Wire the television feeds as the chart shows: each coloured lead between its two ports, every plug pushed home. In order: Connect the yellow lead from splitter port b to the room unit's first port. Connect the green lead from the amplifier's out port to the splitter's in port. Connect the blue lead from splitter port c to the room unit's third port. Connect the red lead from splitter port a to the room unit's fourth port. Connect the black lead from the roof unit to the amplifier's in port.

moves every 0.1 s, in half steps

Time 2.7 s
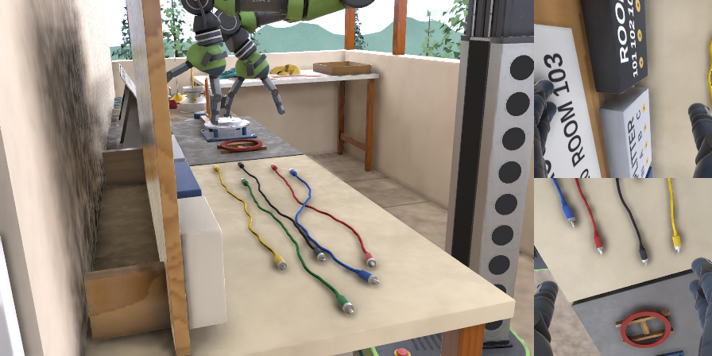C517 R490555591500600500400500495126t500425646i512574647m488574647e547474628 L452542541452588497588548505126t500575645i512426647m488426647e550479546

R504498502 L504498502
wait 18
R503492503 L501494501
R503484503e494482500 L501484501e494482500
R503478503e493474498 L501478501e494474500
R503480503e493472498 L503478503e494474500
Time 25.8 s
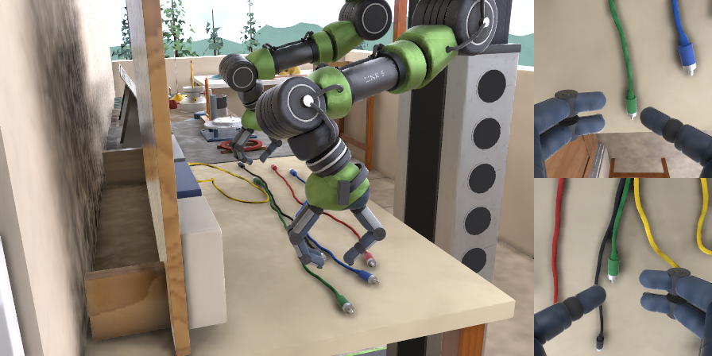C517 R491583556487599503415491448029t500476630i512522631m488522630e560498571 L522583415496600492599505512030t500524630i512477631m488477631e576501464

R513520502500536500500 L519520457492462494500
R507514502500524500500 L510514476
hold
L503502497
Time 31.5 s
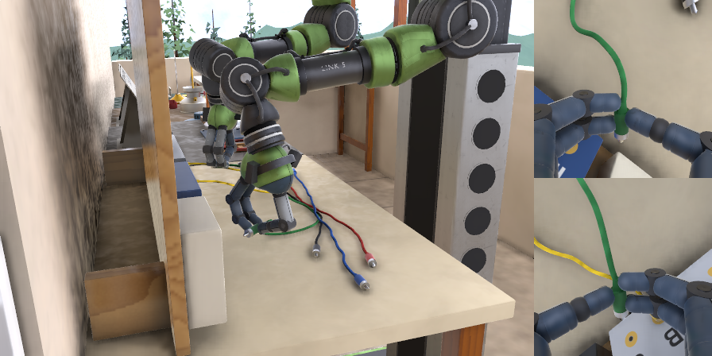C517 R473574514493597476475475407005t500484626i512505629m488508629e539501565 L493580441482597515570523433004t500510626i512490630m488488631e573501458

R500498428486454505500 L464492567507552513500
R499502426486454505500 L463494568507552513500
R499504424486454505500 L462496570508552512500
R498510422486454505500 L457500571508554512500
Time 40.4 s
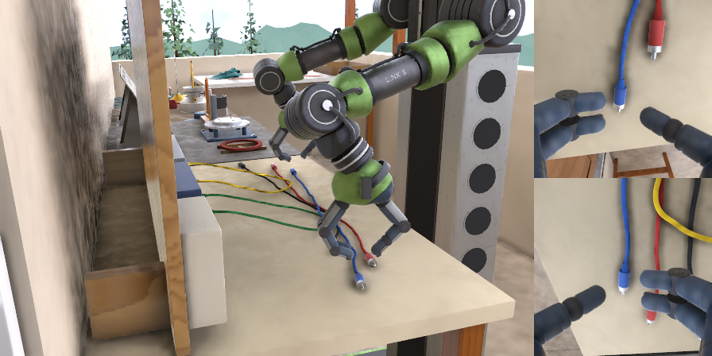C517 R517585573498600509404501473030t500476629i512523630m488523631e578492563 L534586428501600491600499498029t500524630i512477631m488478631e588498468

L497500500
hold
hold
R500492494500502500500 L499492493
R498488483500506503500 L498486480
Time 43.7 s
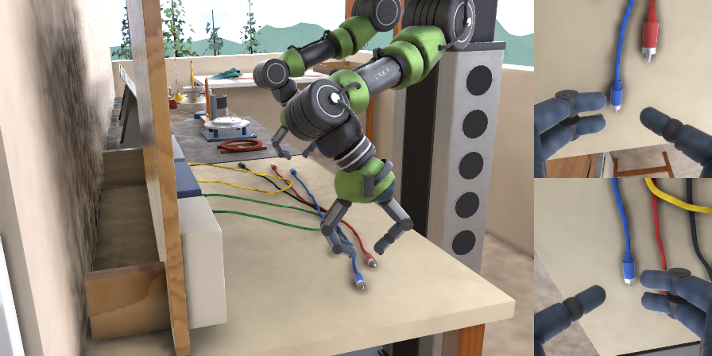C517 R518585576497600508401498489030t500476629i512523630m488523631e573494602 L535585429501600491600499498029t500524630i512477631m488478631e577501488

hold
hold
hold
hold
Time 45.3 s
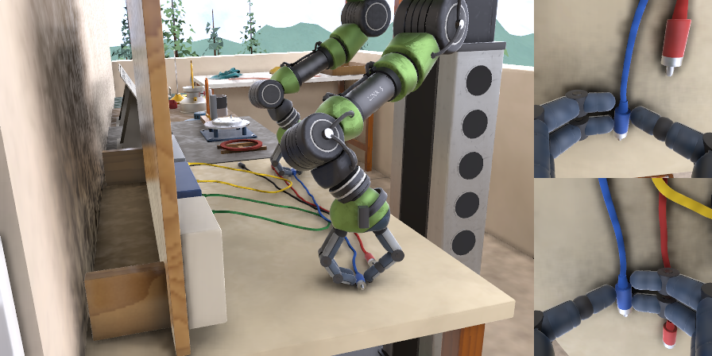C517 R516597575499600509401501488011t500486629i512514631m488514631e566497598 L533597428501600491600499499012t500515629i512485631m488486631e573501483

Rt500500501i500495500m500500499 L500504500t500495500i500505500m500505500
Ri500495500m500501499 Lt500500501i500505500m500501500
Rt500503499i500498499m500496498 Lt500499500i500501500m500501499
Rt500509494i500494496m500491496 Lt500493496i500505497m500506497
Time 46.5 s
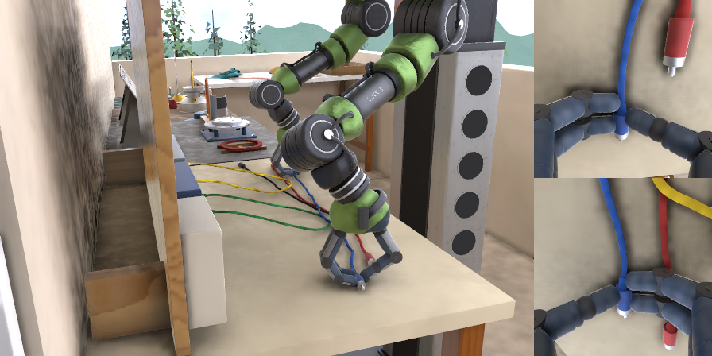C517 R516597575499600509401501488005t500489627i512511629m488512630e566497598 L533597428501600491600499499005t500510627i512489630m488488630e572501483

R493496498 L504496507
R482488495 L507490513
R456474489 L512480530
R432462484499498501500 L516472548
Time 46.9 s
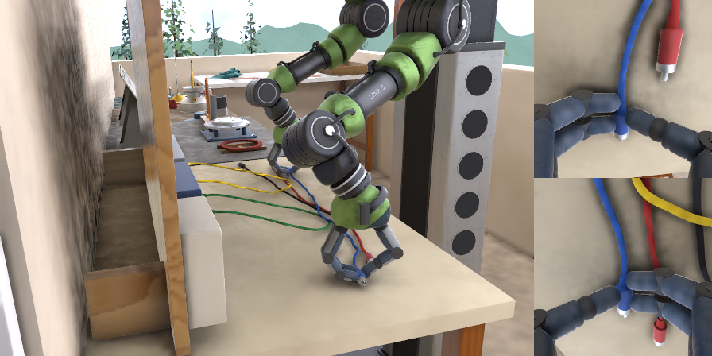C517 R512595574500600509401501488005t500489627i512511630m488512630e565497597 L534596430501600491600499499005t500510627i512489630m488487631e574501485

R406456479497490508500 L519470575
R387456477494480514500 L522472598
R382462477492468518500 L518476612
R386468479491458517500 L514478616
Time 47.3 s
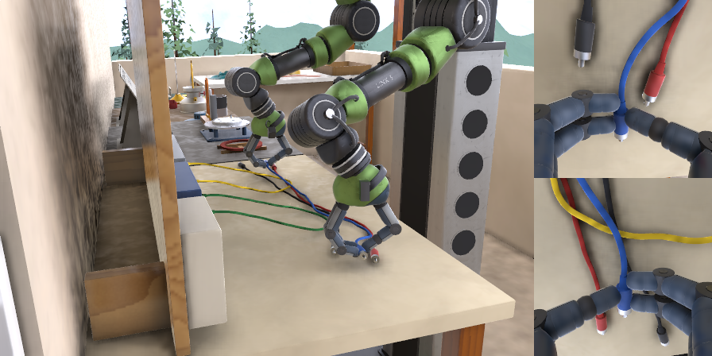C517 R495589571492600505403493477005t500490627i512511630m488512631e558499594 L537591444501600490600499499005t500510627i512489630m488487631e584500490

R397472482493452513500 L507482615
R407476486496448510500 L502482612501502501500
R418478492497448506500 L497482607501510504500
R427480495498446504500 L492482604503518509500
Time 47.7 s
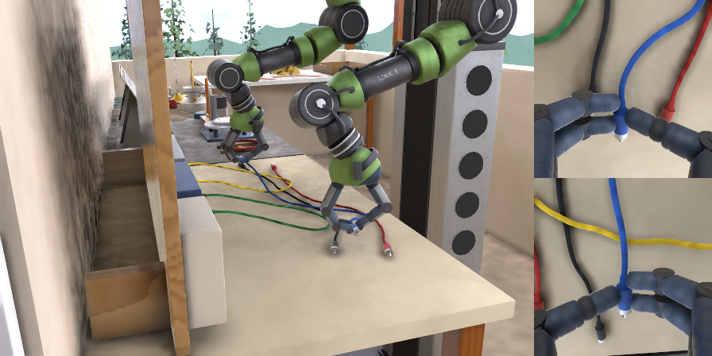C517 R481585568487599499413488453005t500490627i512511630m488512631e550501591 L537589461500599490600499496005t500510627i512489630m488487631e594498487

R431480497500446500500 L486482604504530510500
R438482498500446497500 L480482604505536511500
R442484500500448494500 L473480603507544513500
R446484502500448494500 L468480600507548513500
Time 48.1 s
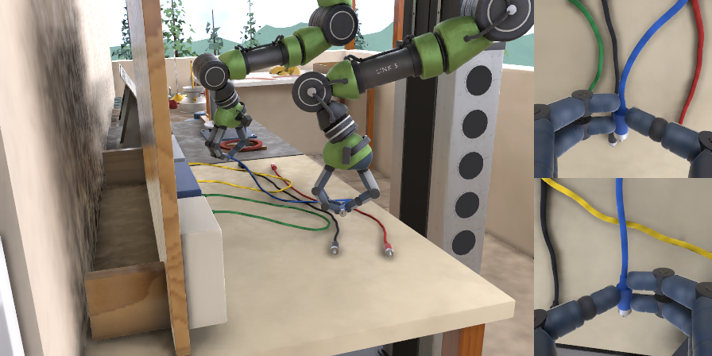C517 R471583568489599495430489430005t500490627i512511630m488512631e543501588 L533586477493599492597505477005t500510627i512489630m488487631e599496478

R450484503497448497500 L462480597508550512500
R455486505496448501500 L457482594507552510500
R460488508494448503500 L451482591507552510500
R463490508494450506500 L450484586505552509500
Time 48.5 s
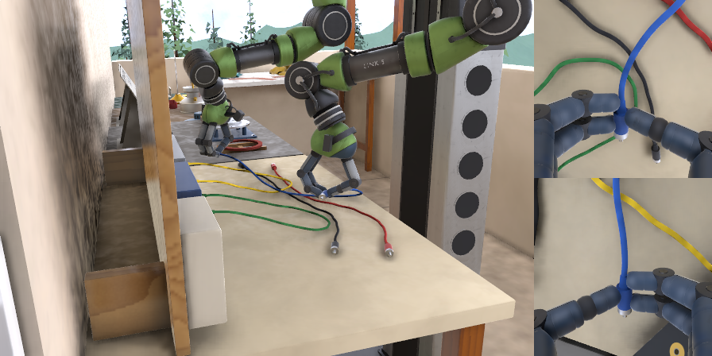C517 R464581568492599490451487414005t500490627i512511630m488512631e539501586 L526583491486599498587511452005t500510627i512489630m488487631e595497470

R467490509494450506500 L446484582504552507500
R470492509494452506500 L442486578503554506500
R473492509494452506500 L436486575501554504500
R473494509494452506500 L428488572500554503500
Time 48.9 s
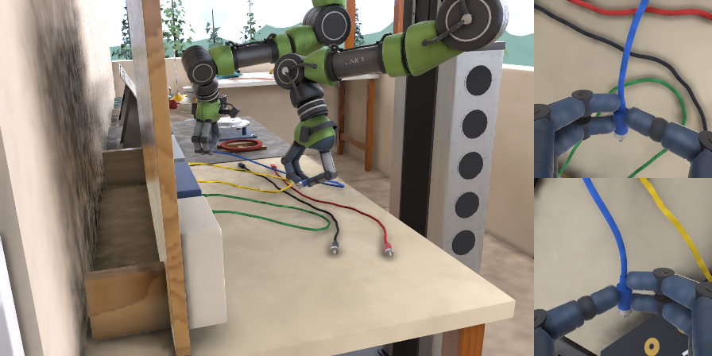C517 R459580569493599484476483405005t500490627i512511630m488512631e539501586 L517581503483599503570514430005t500510627i512489630m488487631e586499470

R473494509494452506500 L419488572497554500500
R473496509494452506500 L409488570494552497500
R474498511493452504500 L396490568493552493500
R474500511493452504500 L384494566490550490500
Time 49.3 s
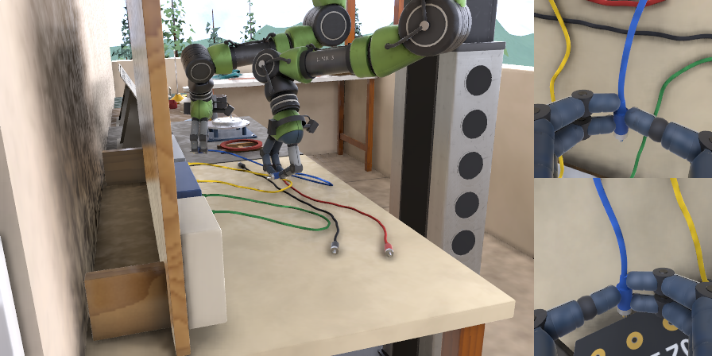C517 R455579571495598479501479402005t500490627i512511630m488512631e539501586 L502580514486599505548511413005t500510627i512489630m488487631e573501477

R474502511494454506500 L371496562493548493500
R474504511494456506500 L364500555494546497500
R477506508494462506500 L359502543499540501500
R480508508496468504500 L362506535500534503500
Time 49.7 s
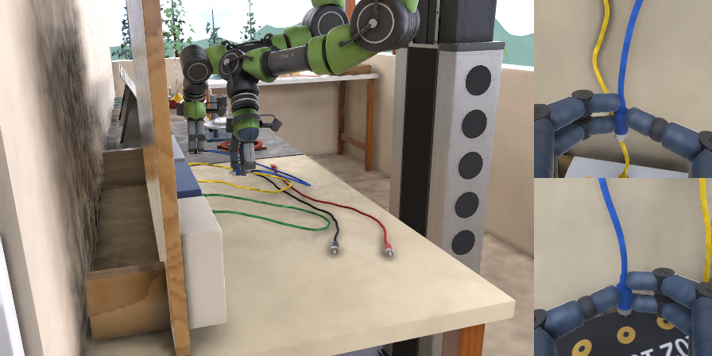C517 R451580572499597475524476406005t500490627i512511630m488512631e538501586 L481580522490599505526508404005t500510627i512489630m488487631e554500489

R483508505497478503500 L375508522500524503500
R487508504 L395508517
R490506501 L422506508501506501500
L446502504
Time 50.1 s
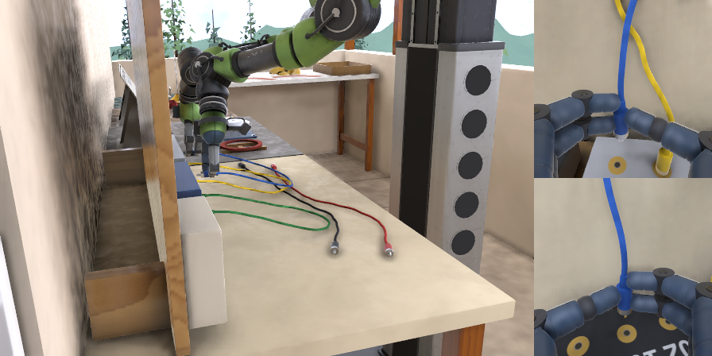C517 R448582573500597474531476408005t500490627i512511630m488512631e536501586 L465581525491599506518508402005t500510627i512489630m488487631e539495497

L470500501
hold
R501498499
hold
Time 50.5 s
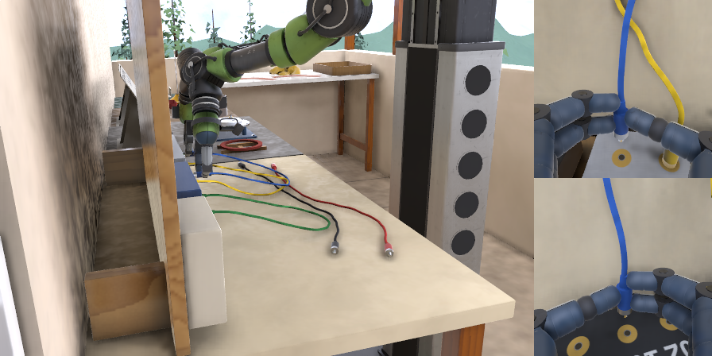C517 R448582573500597474531476408005t500490627i512511630m488512631e536501586 L462581525490599507518508402005t500510627i512489630m488487631e535493499

hold
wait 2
R504498499
L504498499
hold
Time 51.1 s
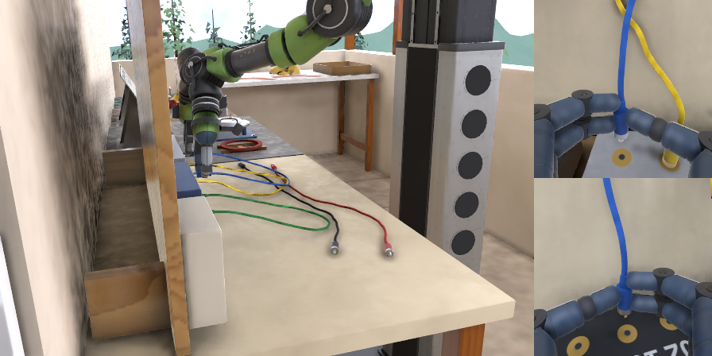C517 R448582573500597474531476408005t500490627i512511630m488512631e536501586 L462581525490599507518509402005t500510627i512489630m488487631e535493499

hold
hold
hold
R497496497 L497498497
R490496496 L490498496
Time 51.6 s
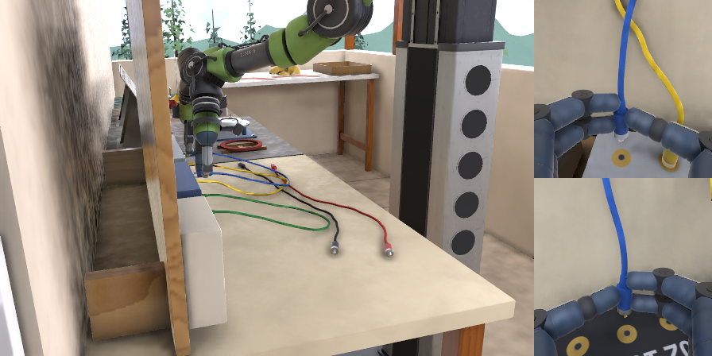C517 R448582573500597474531476408005t500490627i512511630m488512631e536501586 L462581525490599507518509402005t500510627i512489630m488487631e535493499

R483496494500498500500 L482498492499500499500
R479496492 L478498491
R479496492 L479496492
R483496494500498500500 L483498494
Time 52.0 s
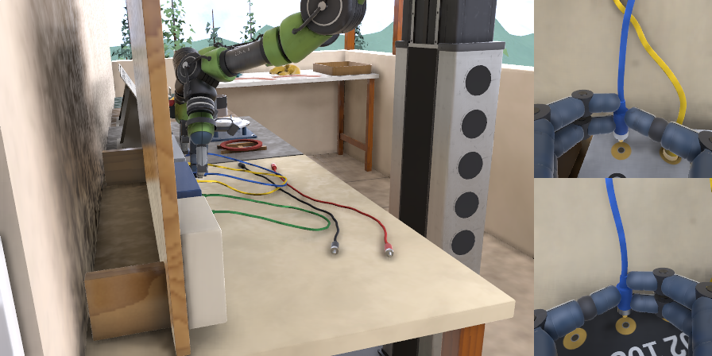C517 R445581572500597474531476408005t500490627i512511630m488512631e533501585 L459581524491599506518508402005t500510627i512489630m488487631e532492500

R489498494 L487498495
R490498496 L490498496500500500500
R490498496 L490498496
R490498496 L490498496
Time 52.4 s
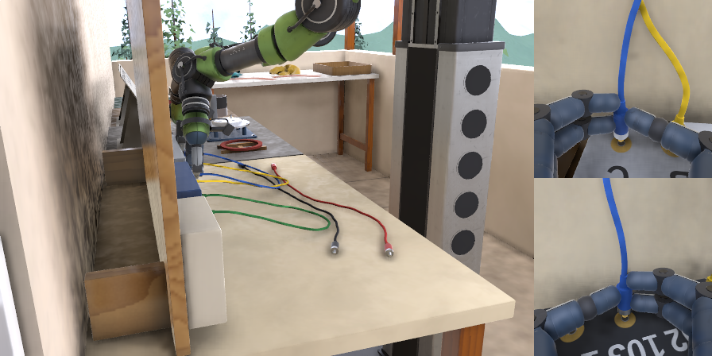C517 R443581571500597474532476408005t500490627i512511630m488512631e531501585 L457581523491599506518508402005t500510627i512489630m488487631e530491500

R490498496 L487498495
R487498495 L487498495
R485498495 L485498495
R482496492 L483498494
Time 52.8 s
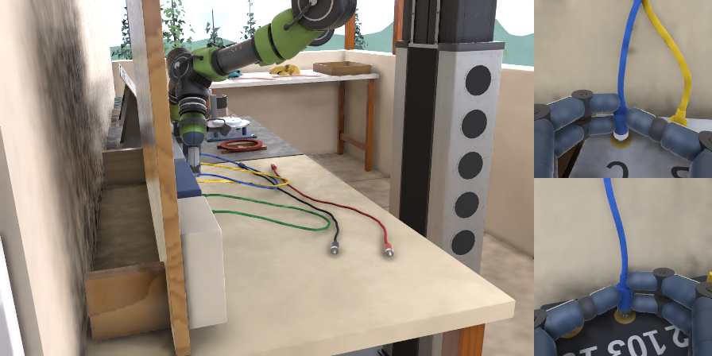C517 R442581571500597474532476408005t500490626i512511630m488513631e529501584 L455581523491599506518508402005t500510627i512489630m488487631e528490501

R479496492 L480496494
R476496492 L478498494
R473498492 L475496494
R473498492 L472498494
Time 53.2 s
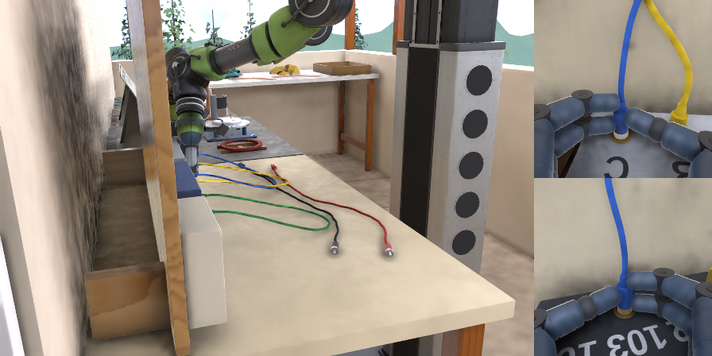C517 R440581570501597474532476408005t500490626i512511630m488513631e526501584 L454581522491599506518507402005t500510627i512489630m488487631e525488501

L478498494
R479496492500500503500
hold
hold
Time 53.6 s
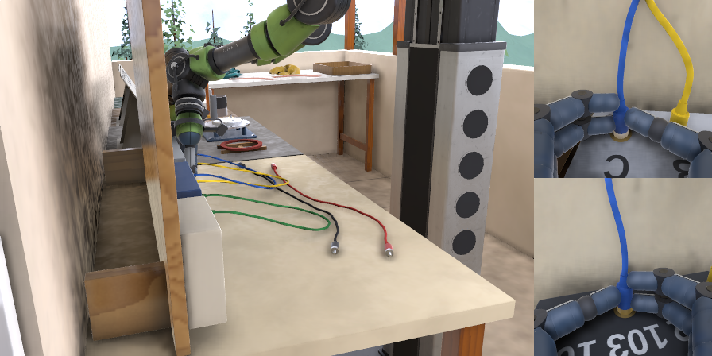C517 R440581570500597474532476408005t500490626i512511630m488513631e526500584 L454581522491599506518507402005t500510627i512489630m488487631e524487502

R486496494 L487498495
R493496496 L494498497
R499496499 L499498499
R501496499i500488493m500486492 L503498500
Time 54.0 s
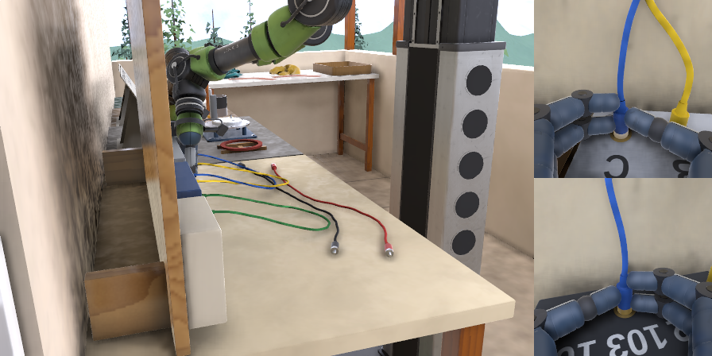C517 R440581570500597474532476409005t500490626i512511630m488513631e527501584 L454581522491599506518507402005t500510627i512489630m488487631e526488501

R501496499t500508495i500492495m500490494 L503498500t500491495i500508495m500510494
Rt500499500i500500498m500498498 Lt500501500i500500499m500502498
Rt500493503i500505500m500504500 Lt500508503i500495501m500496500
Rt500492504i500506501m500505500 Lt500509503i500494501m500496500
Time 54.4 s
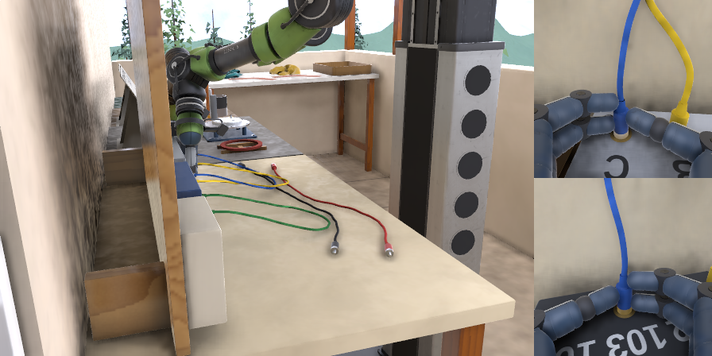C517 R440581570500597474532476409009t500488627i512513630m488514631e528501584 L454581522491599506518508402008t500512627i512487630m488486631e526489501

R501498499t500492503i500506501m500505500 Lt500509503i500494501m500496500
Rt500496502m500503500 Lt500504501i500497500
Rt500499500i500501500m500501500 Lt500501500m500499500
R506496500 L506496500t500499500
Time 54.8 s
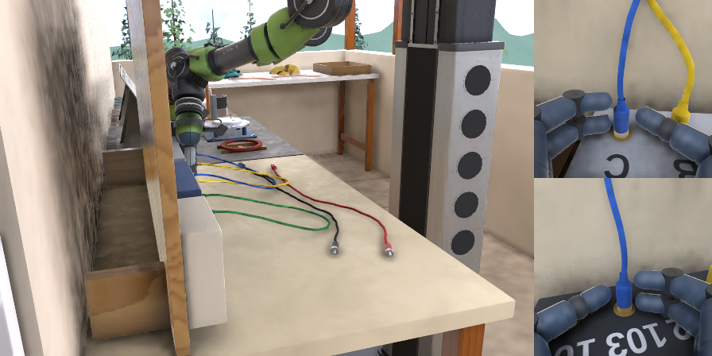C517 R440581570500597474532476409020t500481630i512518631m488518631e528501584 L454581522491599506518508402020t500520630i512482631m488482631e527489501

R510486504 L511486500
R515476507 L520474500
R524470510 L528470501
R532468511500502500500 L538468497
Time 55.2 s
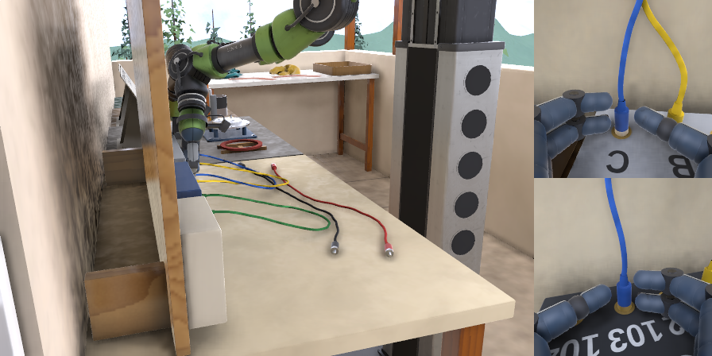C517 R441579571500597474532476408020t500481630i512518631m488518631e530501585 L456578523491599506518508402019t500519630i512482631m488482631e530491500

R552468514501512499500 L563468487500492500500
R570468516504524499500t500499500i500501500m500501500 L587468472499482499500t500501500i500499500m500499500
R583472518506538497500 L609472455499472499500
R587478519507546496500t500497500i500503500m500503500 L617478441499468499500t500503500i500497500m500497500
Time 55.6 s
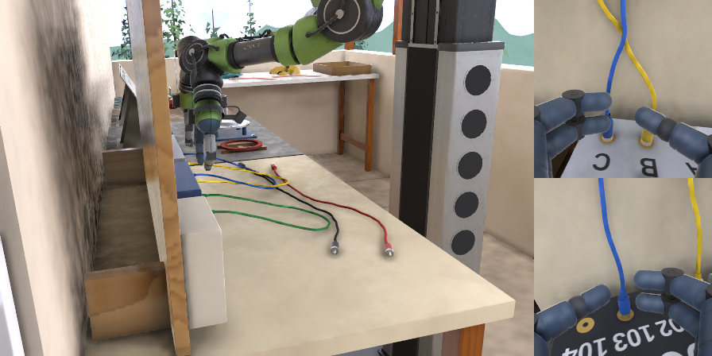C517 R450574574498597476523477405021t500480630i512518631m488518631e539501586 L466574520491599505525507403020t500519630i512482631m488482631e542496494

R586486518507550496500 L622486431501466501500
R583492518509552495500t500497500i500504500m500504500 L621494424503466506500t500503500i500497500m500496500
R579498516509552495500 L619498419504468507500t500503500i500497500
R576500516509552495500t500498500 L618502418505468509500
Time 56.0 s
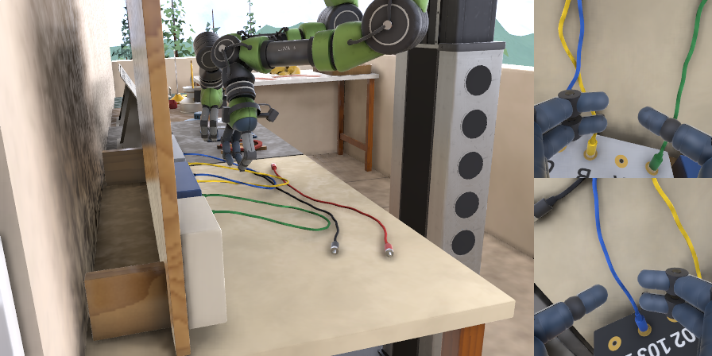C517 R463572577494598481496481402027t500477630i512522631m488522631e549501588 L485572509488599504541509409027t500522630i512479631m488478631e560501484

R575504517506552494500 L617504417504466507500
R575506517506552494500i500501500 L615506415503464506500
R572508517506554494500 L614508416500464503500
R570510516509554495500 L611510416499462499500
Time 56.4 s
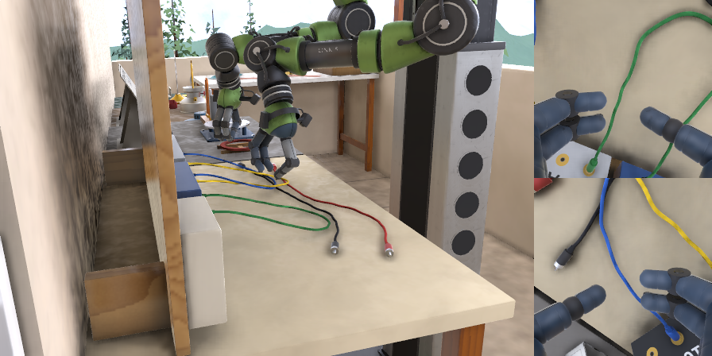C517 R474573580492599486469484406030t500476630i512523631m488523631e556500590 L502573496483599504557513419029t500524630i512477631m488478631e580501475

R569512514509554495500 L608512416499462496500
R566514514509552495500 L607514415497460494500
R565516516507552496500 L605516416496458493500
R563518514506552497500 L604516415496456490500
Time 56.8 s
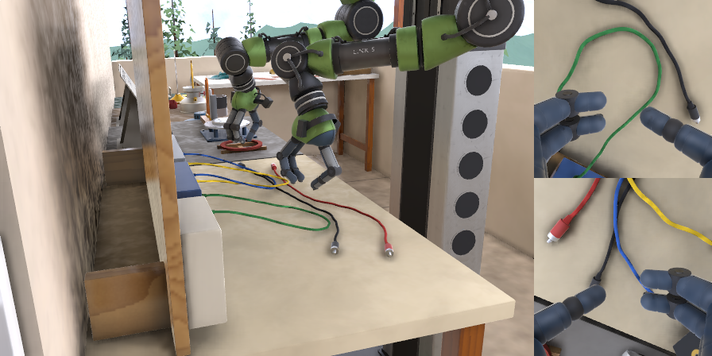C517 R484575582491599493443489418030t500476630i512523631m488523631e561499592 L518575483485599500573511432029t500524630i512477631m488478631e595498473

R563518514506554500500 L602518416493456487500
R563520514504554502500 L598518418493456484500
R559520513503554503500 L595520420495456486500
R556522513503552503500 L590522423496458490500
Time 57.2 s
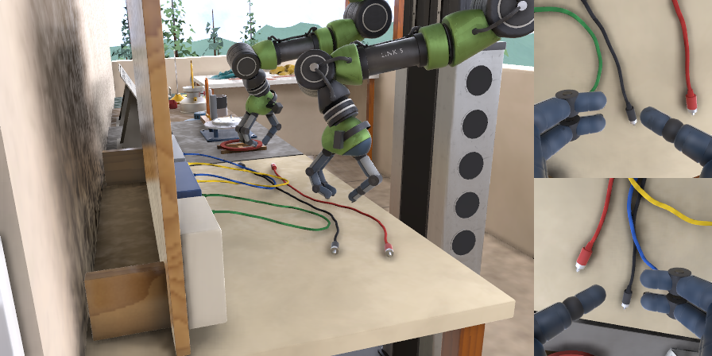C517 R493578584489599498422491438030t500476630i512523631m488523631e566497592 L534578470493600495587503451029t500524630i512477631m488478631e604495479

R549522511503552503500 L585522430496458493500
R546522511503554500500 L578524437496460496500
R539524509504554499500 L568524444496462496500
R534524506503552497500 L556524452496464498500
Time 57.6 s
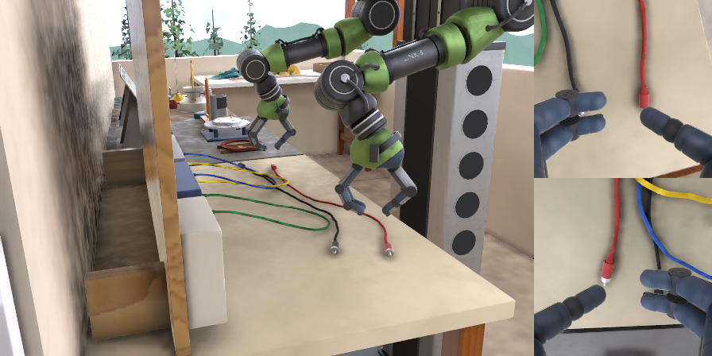C517 R501582586488599503408490462030t500476630i512523631m488523631e571496592 L546582459497600493596500471029t500524630i512477631m488478631e607493491

R524522505503546497500 L540522464496468498500
R514518503503536497500 L525518477496474498500
R507510502501524499500
R503506500 L504506493499492499500
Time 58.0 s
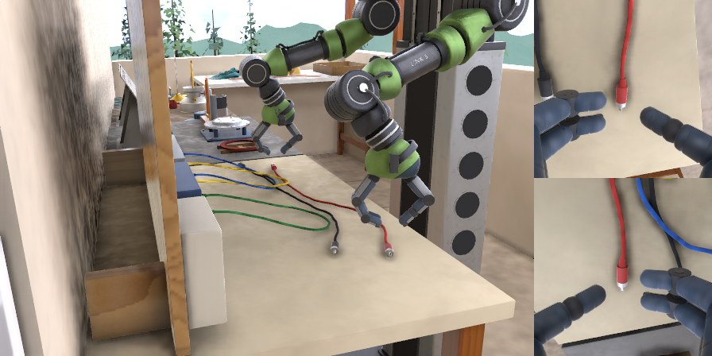C517 R504585587491599507402492482030t500476630i512523631m488523631e571496591 L551585455499600491599499486029t500524630i512477631m488478631e604493498

L503502497
hold
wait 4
R499500501 L499500501
hold
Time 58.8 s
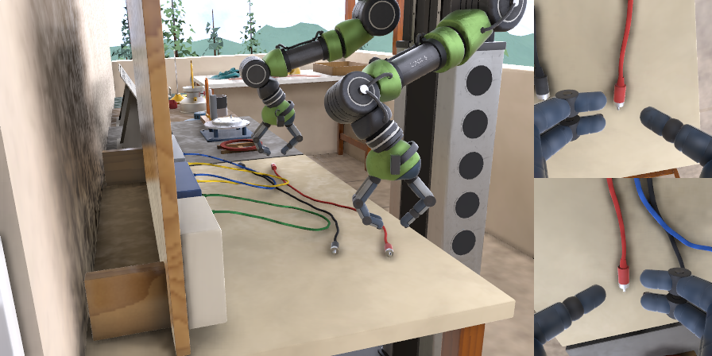C517 R504585587491599507402492484030t500476630i512523631m488523631e570496591 L552585454500600490599499487029t500524630i512477631m488478631e603493498

hold
hold
R497512503502502496500t500504500i500496500m500496500 L499512501t500496500i500504500m500503500
R496526504502506490500t500505498i500497499m500497499 L497526500t500495497i500504498m500504498
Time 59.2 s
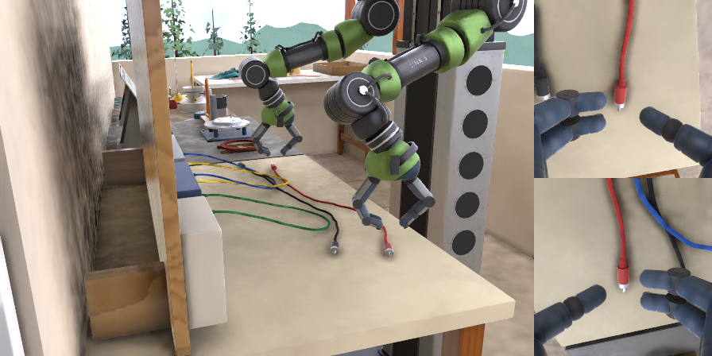C517 R504586587492599508401493485027t500478630i512522631m488521631e570496590 L552586455500600491599499487026t500522630i512479631m488479631e603493498

R494542506502508487500t500503500i500497500m500497500 L497542500501500501500t500497500i500503500m500503500
R494552506502510484500t500505497i500496498m500496498 L496554498t500494497i500504498m500505498
R496552504502508487500t500510495i500492497m500492497 L496552498t500501501i500500501m500500501
R497544503t500499500i500499500m500499500 L497546500t500501501
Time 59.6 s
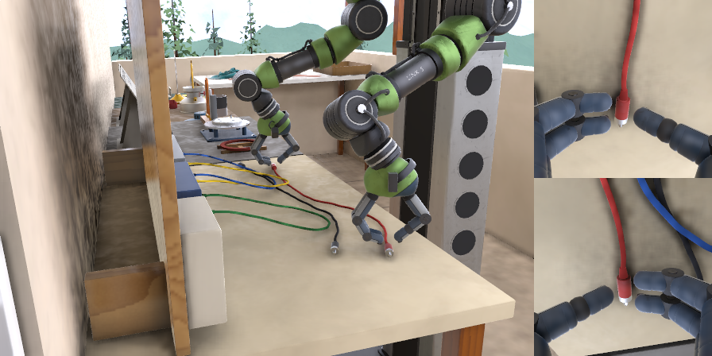C517 R503594588499600509401500489014t500485626i512516629m488516629e563499589 L551594454499600491599499487019t500518628i512482630m488482630e600494496

R499532501m500502501 L499532501i500499501
R501520501t500500503i500498502m500499502 L500520500t500497501i500504500m500504500
R501512501t500503502m500496501 L501512501t500495500i500505500m500505500
R501508501 L503508500t500495500i500505500m500505500
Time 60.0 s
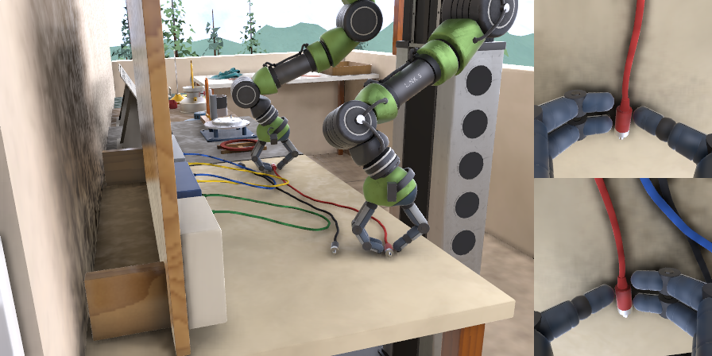C517 R503597588501600509401501490013t500485629i512515630m488515631e560499588 L551597454499600491599499487015t500517629i512485631m488484631e598495495

Rt500504500i500495500m500495500 Lt500495500i500505500m500505500
Rt500504500i500495500m500495500 Lt500495500i500505500m500505500
Rt500499501m500501500 Li500505500m500505500
Rt500499500i500501500m500499499 Lt500501500i500502500m500500499
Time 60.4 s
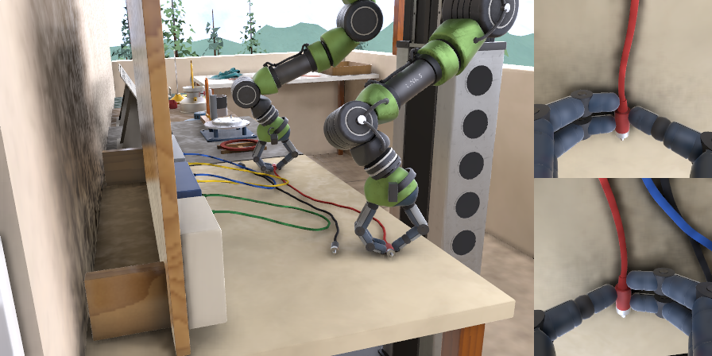C517 R503597588500600509401501490009t500486629i512511631m488513631e559499588 L551597454499600491599499487008t500513629i512489631m488487632e598495495

Rt500506497i500496498m500495497 Lt500494497i500505498m500506497
Rt500512492i500492495m500489494 Lt500488493i500509495m500511494
R500504500t500516489i500489493m500487492 Lt500483489i500513493m500515492
Rt500515490i500489494m500487493
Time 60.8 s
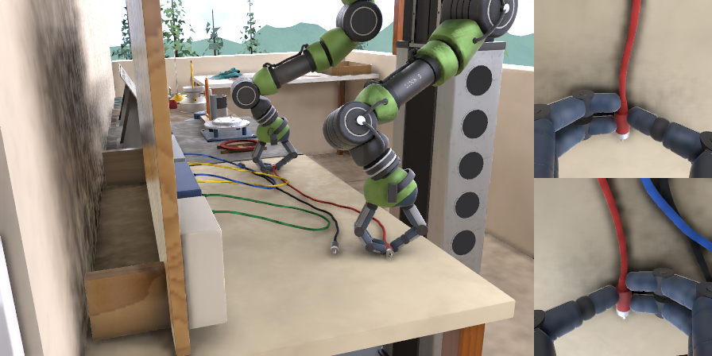C517 R503597588500600509401501490006t500488627i512510629m488512630e559499588 L551597454499600491599500487005t500512628i512490630m488488631e598495495

Li500512493
Rt500513492
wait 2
R493492498 L490494498
R482482495 L476484495
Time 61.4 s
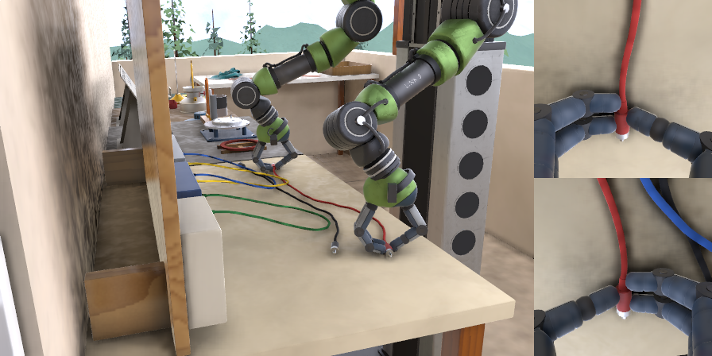C517 R503597588500600509401501490006t500489626i512511629m488512630e559499588 L551597454499600491599500487005t500511627i512490630m488488631e598495495

R459466489500500506500 L448470489
R438452484498498513500 L421456487500502500500
R420444480497486520500 L393452486500508500500
R406442479495474521500 L377450490503516500500
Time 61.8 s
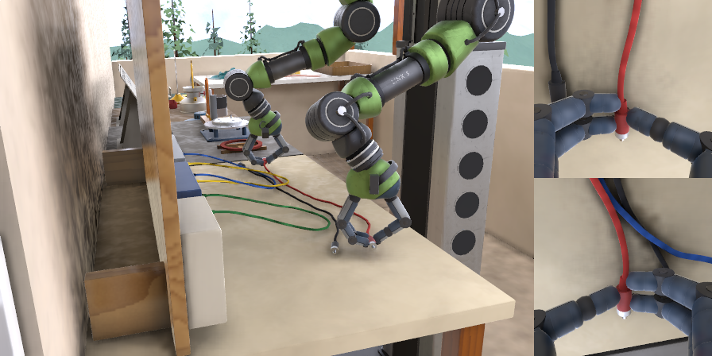C517 R495591586495600508401496488005t500489626i512511629m488512630e558500588 L541592453499600491599500486005t500511627i512490630m488488631e594497491

R403448479495462518500 L370454497503524500500
R406456482497454514500 L374460507503530500500
R414466485500448508500 L384464517501532501500
R422470488501446504500 L395468523503534503500
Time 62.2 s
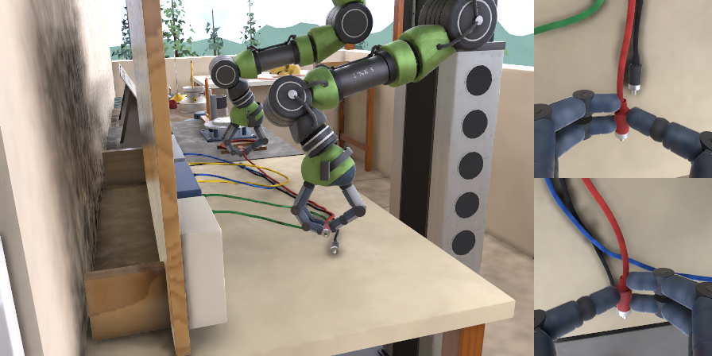C517 R480584583486599504406488467005t500489626i512511630m488512630e552501589 L521585453498600492596500472005t500511627i512490630m488488631e583500484

R432474493501446501500 L404470530503536503500
R439474494501446499500 L414472535503538503500
R442476497502446493500 L420474540503538503500
R446478499502446490500 L424476545503538503500
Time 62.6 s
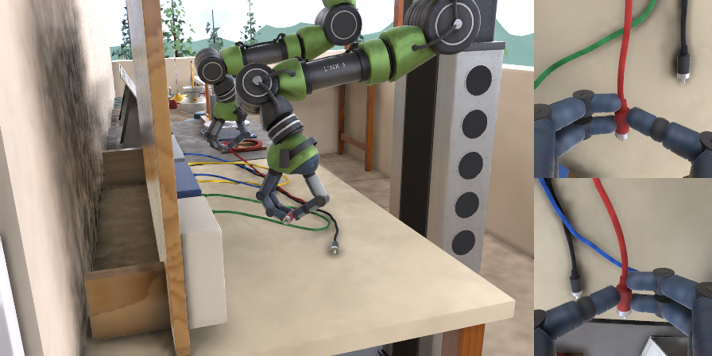C517 R469580582486599501420489442005t500489626i512511630m488512630e545501588 L507581457496600494589501454005t500511627i512490630m488488631e576501481

R449478499503448489500 L428478549503540503500
R453480500502448487500 L431478552503540503500
R458482502500448492500 L438480554503540503500
R462484503499446496500 L442482555503538503500
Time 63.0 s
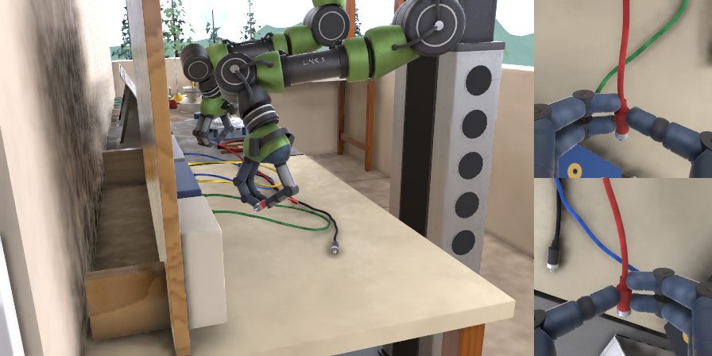C517 R462577582492600498438494421005t500489626i512511630m488512630e538501586 L495578465494600496577503437005t500511627i512490630m488488631e570501480

R467486503497446500500 L446484554503538503500
R469486505497446503500 L449486557503538503500
R472488505496446504500 L452488557503538503500
R472490505496446504500 L453492558503538503500
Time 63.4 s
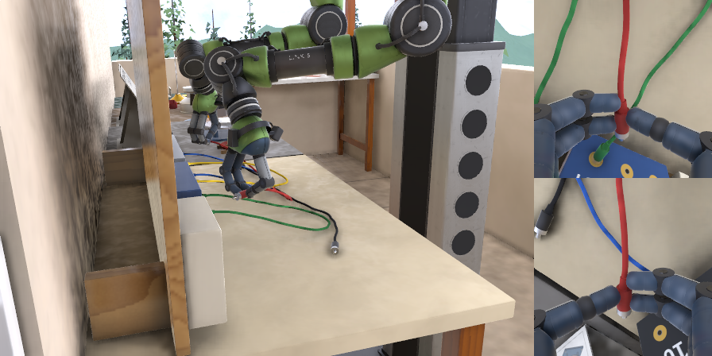C517 R456575582493600494463492407005t500489626i512511630m488512630e537501586 L487576474492600499563504422005t500511627i512490630m488488631e565501480

R473494506496446504500 L455494560503538503500
R473496506496446504500 L456496561503538503500
R474500508496446504500 L456500564503538503500
R474504508496446504500 L457504565501538501500
